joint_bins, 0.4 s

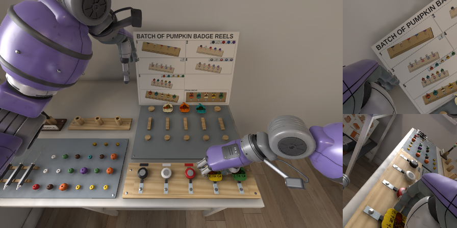R joints 74 70 -70 134 82 -50 -34, 317 -132 34, 2 0 -100, 3 100 0, 39, tips 15 19 124, 23 73 125, 7 73 126, -10 41 60. L joints 91 28 -37 109 39 -109 44, 563 125 236, -1 0 -100, -100 0 1, 96, tips 15 12 123, 21 -106 124, 4 -106 125, -13 -107 122. Torso joints 387. Base. Head 0 50. Camera 177 0 475, 64 0 -77, 0 -100 0

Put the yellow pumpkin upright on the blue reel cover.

128 128 128 128 128 128 128 109 127 121 129 128 131 128 128 132 129 128 128 128 128 128 128 128 128 128 128 255 128 128 128 128 128 128 128 128 128 128 128 128 128 128 128 128 128 128
